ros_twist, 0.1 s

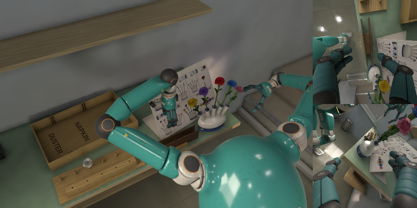R 476 -330 106, -21 95 -24, 56 32 76, 116, tips 0 -67 146, 12 66 146, -12 66 147. L 370 198 254, 0 0 -100, 100 0 0, 60, tips 0 39 145, 12 -38 147, -12 -38 147. Base. Camera -406 506 1159, 68 -22 -70, -32 -95 -1

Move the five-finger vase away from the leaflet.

right_twist: {linear: {x: -0.009, y: 0.094, z: -0.104}, angular: {x: 0.11, y: 1.08, z: -0.69}}
right_gripper: {position: 0.116}
right_thumb: {thumb_x: 0.000, thumb_y: 0.000, thumb_z: 0.000}
right_index: {index_x: 0.000, index_y: 0.000, index_z: 0.000}
right_middle: {middle_x: 0.000, middle_y: 0.000, middle_z: 0.000}
left_twist: {linear: {x: 0.000, y: 0.000, z: 0.000}, angular: {x: 0.00, y: 0.00, z: 0.00}}
left_gripper: {position: 0.060}
left_thumb: {thumb_x: 0.000, thumb_y: 0.000, thumb_z: 0.000}
left_index: {index_x: 0.000, index_y: 0.000, index_z: 0.000}
left_middle: {middle_x: 0.000, middle_y: 0.000, middle_z: 0.000}
cmd_vel: {linear: {x: 0.000, y: 0.000}, angular: {z: 0.00}}
